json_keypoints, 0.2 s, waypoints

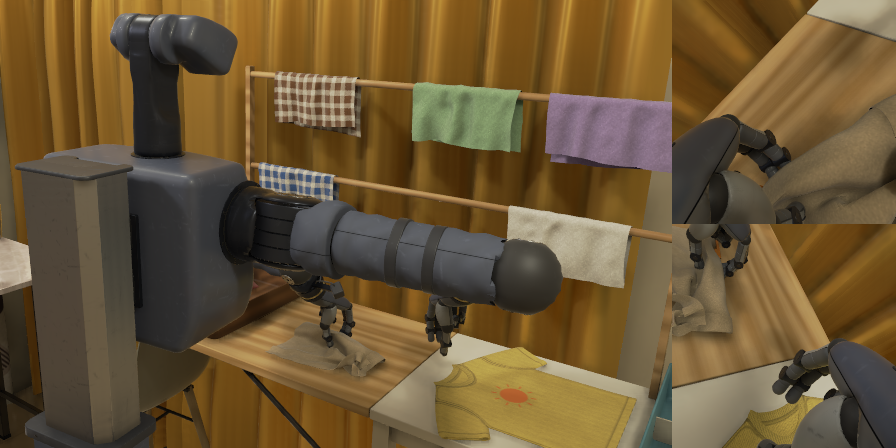R 420 -357 112, 0 0 -100, 81 58 0, 40, tips 15 19 124, 24 74 125, 6 74 125, -10 40 66, -21 39 60. L 487 -99 23, 1 -1 -100, -95 30 -2, 22, tips 15 -31 123, 23 -68 125, 6 -68 125, -10 -43 55, -22 -42 51. Base. Camera -715 -689 680, 86 43 -28, 46 -89 4
{"right": {"points": [420.2, -357.5, 232.4, 395.9, -374.7, 112.3, 444.9, -339.8, 112.5], "thumb": [15.2, 19.3, 124.4], "index": [23.7, 74.4, 125.0], "middle": [6.4, 74.4, 125.4], "ring": [-9.8, 40.2, 66.1], "little": [-21.3, 38.7, 59.7]}, "left": {"points": [485.7, -98.2, 142.8, 467.3, -92.6, 22.5, 507.5, -105.4, 23.1], "thumb": [15.4, -30.9, 123.5], "index": [23.2, -68.1, 125.3], "middle": [6.5, -68.0, 124.6], "ring": [-10.0, -43.3, 55.4], "little": [-22.0, -42.2, 50.5]}, "base": [0.0, 0.0, 0.000]}

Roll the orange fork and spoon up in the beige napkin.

{"right": {"points": [420.4, -357.4, 232.5, 396.0, -374.7, 112.5, 445.2, -339.6, 112.6], "thumb": [15.4, 18.9, 124.4], "index": [23.7, 74.5, 125.0], "middle": [6.4, 74.5, 125.3], "ring": [-9.9, 40.3, 65.6], "little": [-21.1, 38.8, 59.8]}, "left": {"points": [486.9, -97.3, 151.6, 477.8, -94.6, 31.2, 503.7, -102.9, 32.1], "thumb": [16.8, -48.3, 118.0], "index": [22.1, -58.0, 123.1], "middle": [6.0, -58.5, 121.5], "ring": [-10.1, -43.5, 55.4], "little": [-21.6, -42.2, 50.4]}}
